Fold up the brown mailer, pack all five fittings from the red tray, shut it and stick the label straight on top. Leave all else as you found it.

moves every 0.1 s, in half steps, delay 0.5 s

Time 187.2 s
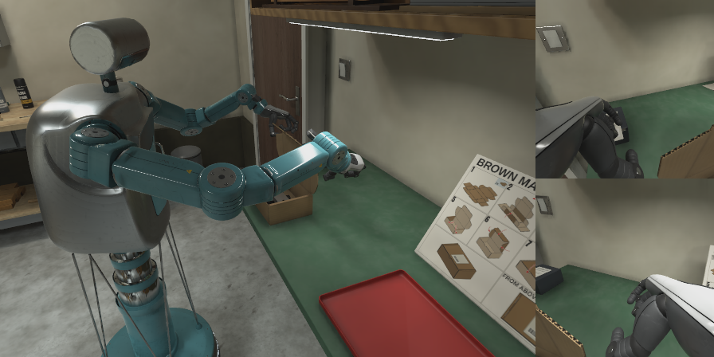C527 R544620485483582555595500530030t516516607i516578607m507544574e469588412 L509620574525582448410500457031t516485607i516422607m506456575e411612607

R472502494e490498467 L475502484
R472502494 L475500486
R476500494 L480500486
R478500498 L482500487t501500500
R477500500 L484502485t502500500
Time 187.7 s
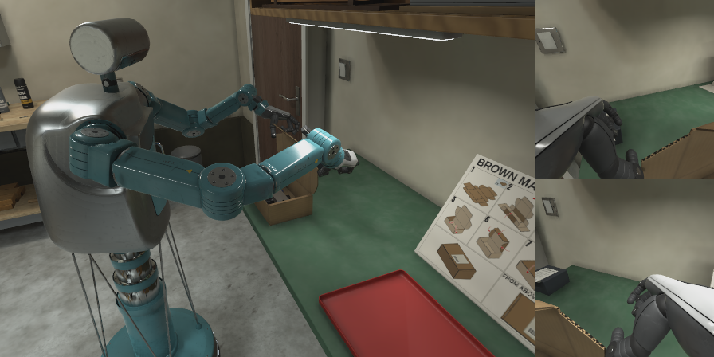C527 R540619490482582555595500530030t516516607i516578607m507544574e469588412 L510619568525582448410500457031t516485607i516422607m506456575e414613605

R475502503 L482502481
R474502505 L483502477t503501500
R473502508t503499500 L486502473t504501500
R473502513t504499500 L489502470t505501500
R471502515500498500500t504499500 L490502467500502500500t505501500
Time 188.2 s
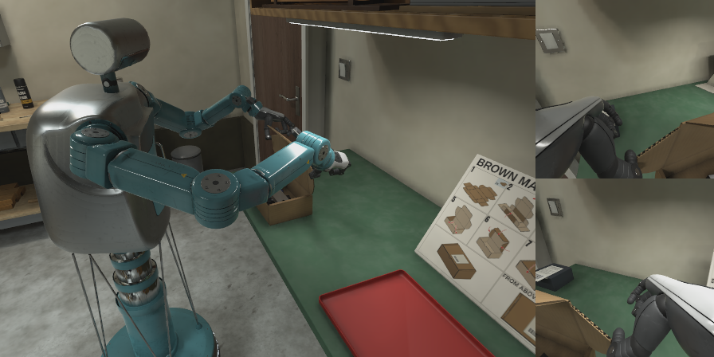C527 R534619488482582555595500530030t514516607i516578607m507544574e466588404 L504619565525582448410500457030t514484607i516422607m506456575e410614606

R471502520500494500500 L491502465500506500500t505501500
R471502526500484500500t503499500 L496502461500516500500
R472502532500474500500 L501500457500528500500
R473498536500468500500 L506498455500532500500t502501500
R474496538500468500500 L508496454500532500500t501501500
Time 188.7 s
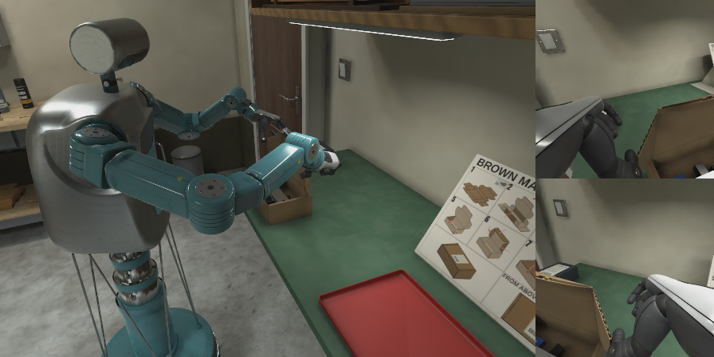C527 R528619489482582555595500531031t515516607i516578607m507544574e465588401 L500619560525582448410500457030t515484607i516422607m506456575e409616605

R480492533500470500500t501500499 L507494461498530501500
R486492525500474500500 L505492473498526501500t500501500
R492492514500484500500t500500499 L503492486500516500500
R497494503500494500500t500499500 L500494496
R502496499500498500500 L500496500500502500500t500500499
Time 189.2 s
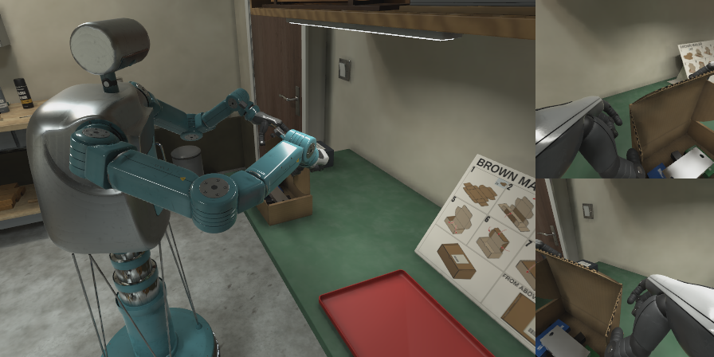C527 R519619497470582549586500552031t517515607i516578607m507544574e466590406 L500619548512582444402500479031t518485607i516422607m506456575e414616602

Rt500499500
R500500500
Lt500499500
hold
hold
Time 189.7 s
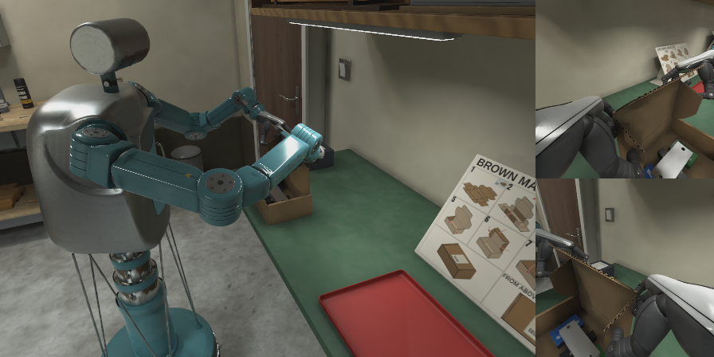C527 R517618500464582545578500562031t517515607i516578607m507544574e468590410 L500618544505582443400500492031t517485607i516422607m506456575e417614601

hold
R500502500
Rt500500499
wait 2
R499498503506520493500t500505499i500495500 L503498497499484492500t500496499i500505500
R495496504513536489500t500503500i500497500e482500451 L503494492498470484500
R487498501513528484500t501507499i501494499m500500497 L494498489500476478500t500498500i500500501m500500499
R484504497513510482500t501510498i501491497 L486504490505490479500t501492499i501506498m500500498
R479514495511500479500i501491497m500500497 L482514492508498476500t502484496i502514494m500500497
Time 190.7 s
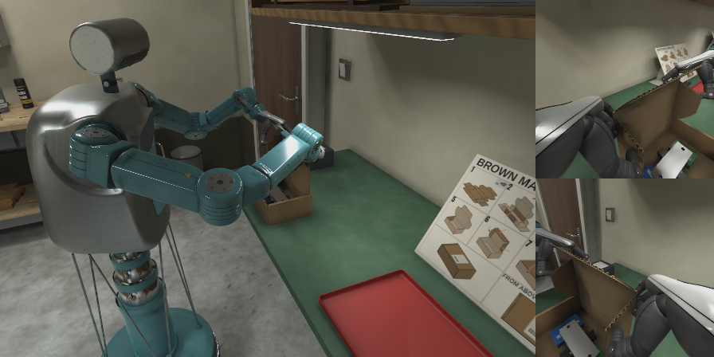C527 R517618500464582545578500563030t516516607i516578607m507544574e468590410 L500618545505582443400500492030t516484607i516422607m506456575e417614601

R476516494510500475500t501509498i501490497m500500497 L479518491509500473500t503482495i503517493m500500497
R476518492509500473500i501494499m500500497 L475518490509500473500t502489497i502510496m500500497e451522506
R477520491511500472500t502504500i500497501m500500497 L475518490509500473500t502493499i501507500m500500497
R479522491508500476500t502501501i500499502m500500497 L479522491509500477500t501499501i500502502m500500497
R480524493506500483500m500500497 L481524490508500482500t501501501i500501502m500500497
